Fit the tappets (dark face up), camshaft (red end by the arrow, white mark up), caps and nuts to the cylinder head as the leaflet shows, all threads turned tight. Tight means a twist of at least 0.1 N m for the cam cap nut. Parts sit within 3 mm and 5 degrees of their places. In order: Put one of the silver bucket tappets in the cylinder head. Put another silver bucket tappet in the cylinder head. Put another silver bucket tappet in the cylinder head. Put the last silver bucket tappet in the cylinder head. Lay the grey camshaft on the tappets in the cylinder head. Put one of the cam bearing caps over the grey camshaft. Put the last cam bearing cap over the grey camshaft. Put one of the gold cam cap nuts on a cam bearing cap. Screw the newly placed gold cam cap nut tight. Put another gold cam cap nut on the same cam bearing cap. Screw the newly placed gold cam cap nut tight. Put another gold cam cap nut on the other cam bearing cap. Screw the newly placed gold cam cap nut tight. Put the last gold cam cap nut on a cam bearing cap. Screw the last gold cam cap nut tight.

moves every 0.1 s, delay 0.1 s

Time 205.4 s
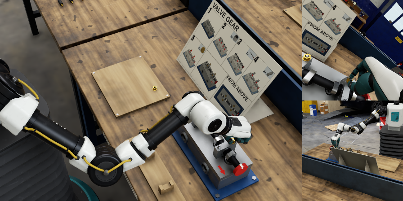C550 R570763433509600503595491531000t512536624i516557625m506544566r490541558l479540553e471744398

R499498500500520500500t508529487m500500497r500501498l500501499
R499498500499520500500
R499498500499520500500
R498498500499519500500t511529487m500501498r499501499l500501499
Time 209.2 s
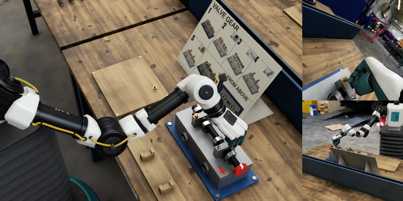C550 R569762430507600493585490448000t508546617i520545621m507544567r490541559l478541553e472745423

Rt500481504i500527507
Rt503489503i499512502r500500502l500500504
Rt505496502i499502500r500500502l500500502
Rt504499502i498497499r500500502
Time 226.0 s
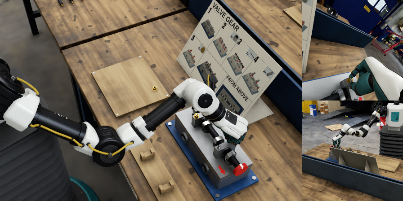C550 R570764434508600498595491469000t508537623i517556626m507545563r490541556l478542551e471747419

R497498498499515500500t515527488i505469484
R497498498499514500500
R497497498499511500500t517528488
hold
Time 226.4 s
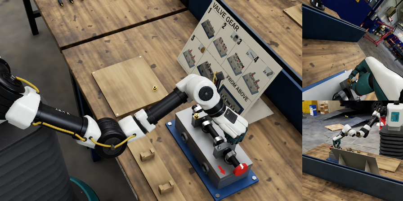C550 R570764434508600496588491453000t507537623i518555626m507545562r490543556l478542551e472746423

R496498498t519528487i505470485
hold
hold
R498497500500500500500t521529487i505471485
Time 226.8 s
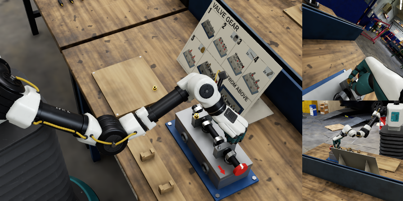C550 R570764434508600495586491449000t507537623i517555626m507545562r490543556l478542551e472745424

hold
hold
hold
R498498500500500500500
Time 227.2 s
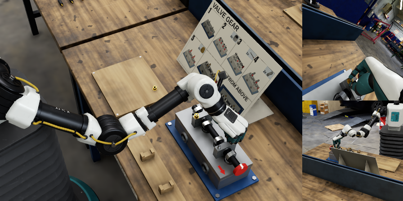C550 R570764434508600496586491450000t507536623i517555626m507545562r490543556l478542551e472745425

hold
hold
hold
R498498500500500500500
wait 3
Rt519526489i504476489
Rt509511497i501490496
Rt500499500i500501500
Rt500497500i500503500
Rt501495500i500504500
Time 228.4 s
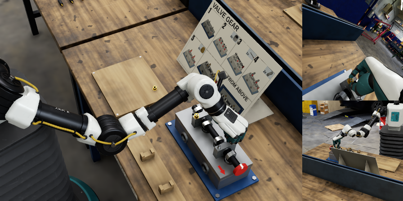C550 R570764434508600496586491450001t505535623i517557626m507545562r490543556l478542551e472745425

Rt505490501i498510499m500499504r500499504l501498502
Rt508490501i498510498l501498503
Rt507496501i498507499m500499508r500498507l501498506
R499497501t504501501i499501500l500499505
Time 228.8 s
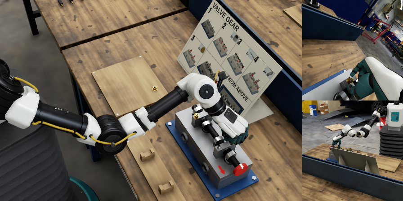C550 R570764434508600496586491450015t513525624i515567625m507544567r490542560l479540554e472745425

R497491501r500500503l500499503
R495483500499500501500t501500500i500499500m500501503r500500502l500500502
R491478505499494501500m500500502r500500502l500500502
R487478513499488501500i500501500m500500502
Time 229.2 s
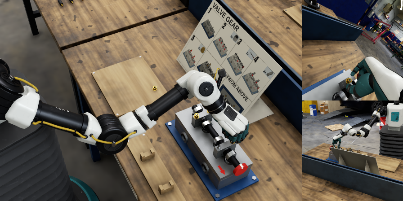C550 R569760434507600495586491450013t514527625i515567625m507544572r490541564l479539558e473745425

R483485520499482500500m499500502
R482492523500480501500r500499501
R482497523500478501500
R482498523500478501500
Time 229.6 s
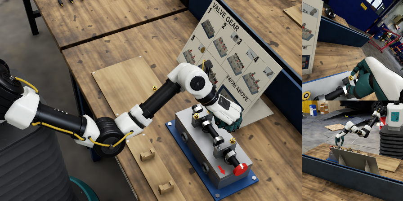C550 R564756441508600496596492472015t515526624i515568625m506543574r490540566l478539559e471747424

R482498523499478500500
R481498523499479501500
R481498523500479501500
R482498523500479501500
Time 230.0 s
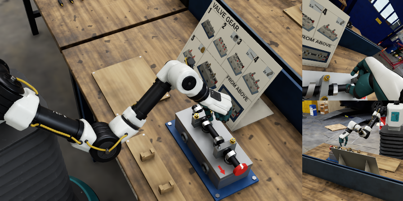C550 R556756451508600497600493504015t515526624i515568625m506543574r490540566l478539559e467751422

R482498523500478501500
R482498523500478501500
R481498524500478501500
R481498524499478501500
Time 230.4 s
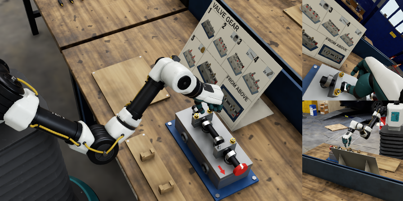C550 R550756460507600499594494532015t515526624i515568625m506543574r490540566l478539559e465753421

R482498524499479501500
R482498523500479501500
R482498523500479501500
R481498523500478501500
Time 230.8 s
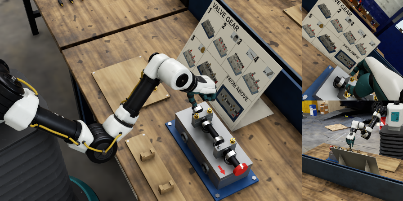C550 R544756468506600500584495554015t515526624i515568625m506543574r490540566l478539559e464754423

R482498524500478501500
R482499524500478501500
R482499523499479501500
R482500523499479500500
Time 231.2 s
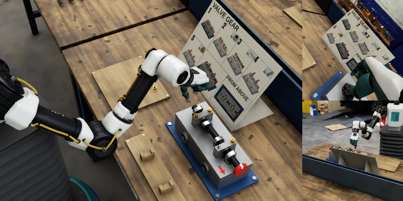C550 R537756478505600500562497578015t515526624i515568625m506543574r490540566l478539559e464754427

R482502523500478501500
R483504522500478501500
R483505522500478501500
R483507521499479501500
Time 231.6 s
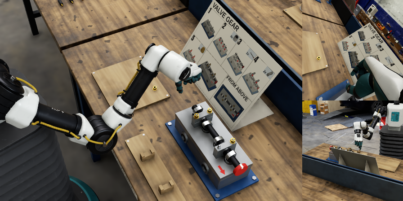C550 R530758487504600501537498593015t515526624i515568625m506543574r490540566l478539559e463753432

R483509521499479501500
R483511521500479501500
R484513520500479500500
R484515520500478501500
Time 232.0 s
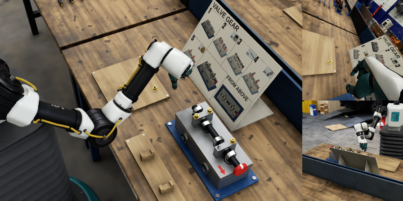C550 R525762493503600501513499599015t515526624i515568625m506543574r490540566l478539559e463752436

R485517520499478501500
R485519520499478501500
R485520519499479500500
R484521519500479500500
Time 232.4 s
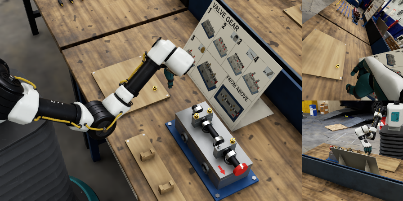C550 R519770502501600500481500598015t515526624i515568625m506543574r490540566l478539559e461750444

R484521520500479501500
R484522520499479501500
R483523522499480501500
R481525524500482500500
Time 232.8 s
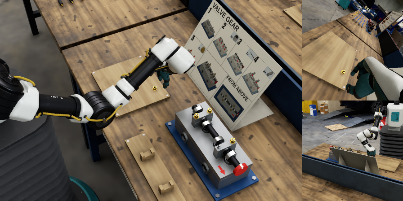C550 R513779510500600500454500589015t515526624i515568625m506543574r490540566l478539559e460747452

R482523522500488500500
R485518518500494500500
R491509510
hold
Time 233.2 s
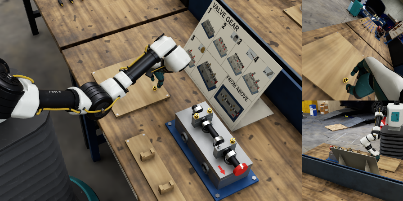C550 R508787517499600500445500583015t515526624i515568625m506543574r490540566l478539559e458746458

R498499501500500499500
hold
hold
R499505500500498500500
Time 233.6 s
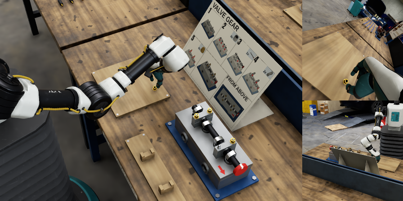C550 R508787517500600500445500583015t515526624i515568625m506543574r490540566l478539559e457746458

R499513500500496500500
R499517500
R499515500
R498508500
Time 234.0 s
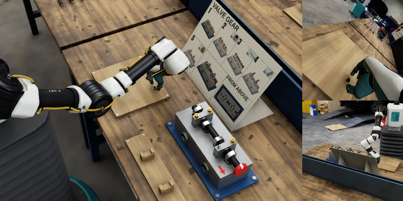C550 R508793517500600500442500581015t515526624i515568625m506543574r490540566l478539559e458745459

R498503500
hold
Rt500505500i500495500
hold
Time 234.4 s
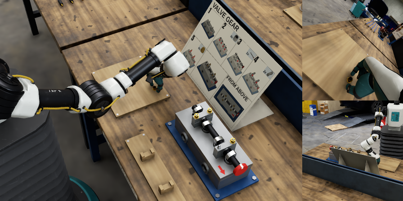C550 R508794517500600500442500581014t515527624i515567625m506543574r490540566l478539559e458745459

Ri500495500
Rt500504500i500494500
Rt500504500
Rt500504500i500494500
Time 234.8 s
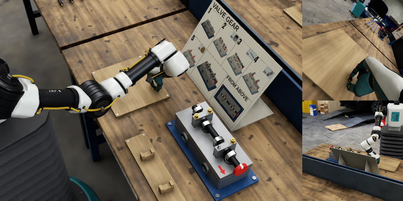C550 R508794517500600500442500581004t515533624i515560626m506544574r490540566l478539559e458745459

Rt500504500i501494500
Rt501502499i501496499
Rt501506498i501493497m500500498r500500499l501500499
Rt501511496i502490495m501500497r500500497l501500497
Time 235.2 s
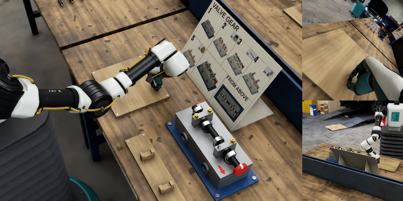C550 R508794517500600500442500581003t515533624i516558626m506544574r490540566l479539559e458745459

Rt501512496i502490496
Rm500500497r500500497
Ri501489497m500500497r500500497l501501498
Rm500500497l501501498
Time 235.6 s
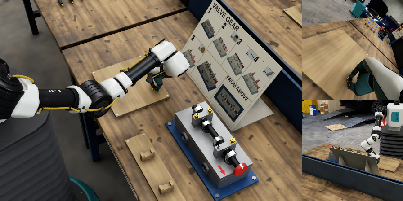C550 R508794517500600500442500581001t515535624i516558625m506544570r490540562l479539556e458745459

Rt501510497m500500497r500500497l500501498
hold
R499494500m500500497r500501497l500500498
R499485499
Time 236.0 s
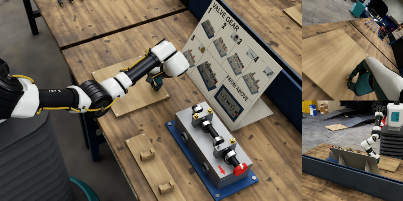C550 R508794517500600500442500581001t515535624i516558626m506544567r490540560l479540554e458745459

R502476495500504500500i502489496m500500497r500501498l500501498
R505470488500509500500
R508467481500515500500
R511467477500518500500m500501498r500501499l500501499
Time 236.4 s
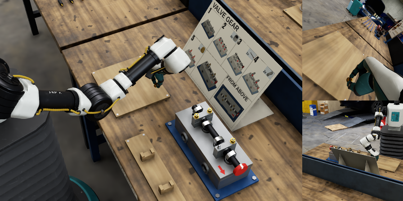C550 R510786514500600500448500585001t515535624i516558626m507544564r490541557l478541552e458746457

R512469475500520500500
R513470474500521500500
R513470475500520500500r499501499
R513470475500520500500
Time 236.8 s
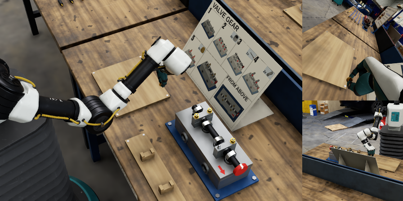C550 R516773503500600500475500597002t515535624i516558626m507545563r490542556l478542551e459752445

R513471474500520500500
R512474474500521500500
R513476474500521500500
R513479475500521500500
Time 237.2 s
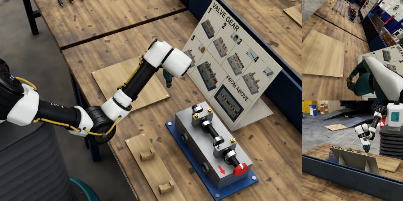C550 R521763493500600500503500600002t515535624i516558626m507545562r490542556l478542551e462753436

R513483475500520500500
R513485475500520500500
R513488474500520500500
R513491474500521500500
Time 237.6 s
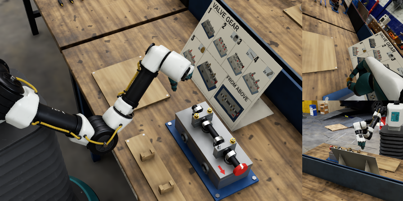C550 R527758484500600500529500596002t515535624i516558626m507545562r490542556l478542551e464753427

R512493474500521500500
R512495475500520500500
R513496474499520500500
R513497474499520499500
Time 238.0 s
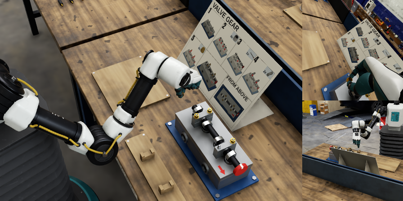C550 R532756474500600500554500584002t515535624i516558626m507545562r490542556l478542551e465753419

R513498474500521499500
R513498475500521500500
R513498474500521500500
R513498474499521500500
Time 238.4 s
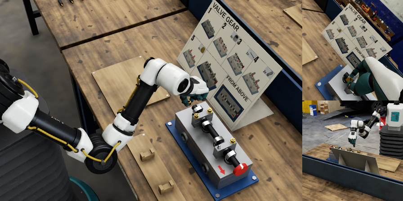C550 R538756464500600500575500566002t515535624i516558626m507545562r490542556l478542551e465753412

R512499474499520499500
R513498475500520499500
R513498475500521500500
R513498474500521500500
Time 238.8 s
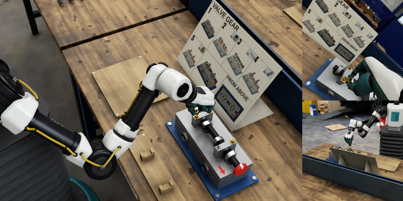C550 R543756454500600500590500543002t515535624i516558626m507545562r490542556l478542551e466752407

R512498474500521500500t502510497r500501500
R512498474499520499500
R513498474499521500500
R513498475500521500500
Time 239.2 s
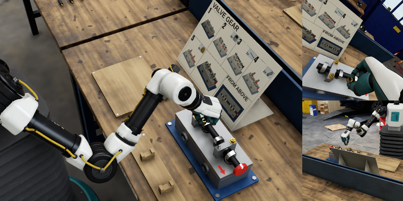C550 R549756443500600500599500517002t516535624i516557626m507545562r490543556l478542551e466750404

R513498475500521500500
R513498474499521499500
R513498475499520499500
R512498475500520500500
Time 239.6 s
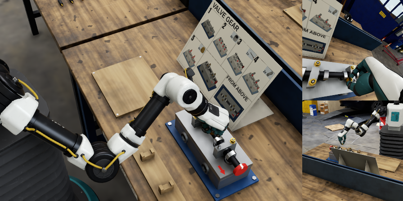C550 R554756435500600500600500492002t516535624i516557626m507545562r490543556l478542551e468749404

R510502479500517500500
R506506486500511500500
R502508494499506499500
hold
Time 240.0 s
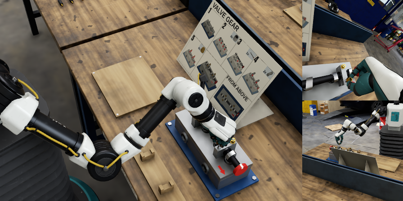C550 R558758427500600500596500472002t516535624i516557626m507545562r490543556l478542551e469748404

R498500500
hold
R499498500
hold
R499499500
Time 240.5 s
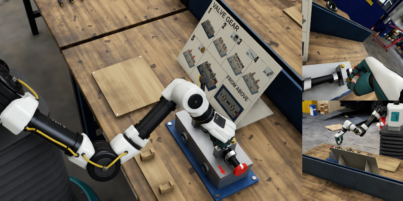C550 R558759427500600500596499472002t516535624i516557626m507545562r490543556l478542551e469748404

R500500499
R500502498
R499503499
R498503500
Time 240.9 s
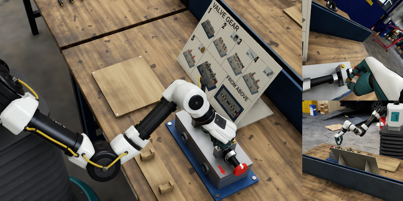C550 R558760427500600500596499472002t516535624i516557626m507545562r490543556l478542551e468748404

R498504500
R499504500
R499504500
hold
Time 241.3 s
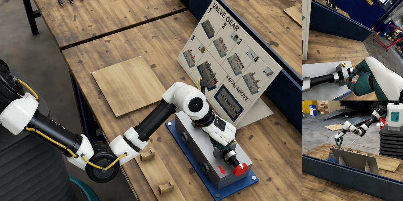C550 R558762427500600500596499472002t516534624i516557626m507545562r490543556l478542551e468749404

hold
hold
R498499500500508500500
R498499500500515500500
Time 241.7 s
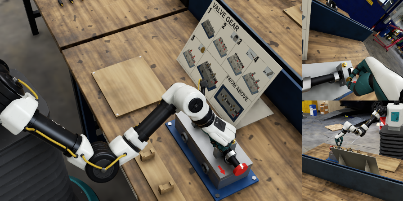C550 R558763427501600500595499469002t516534624i516557625m507545562r490543556l478542551e468749405

R498499500500520500500
R498499500500521500500
R498498500500521500500
R498498500499521500500
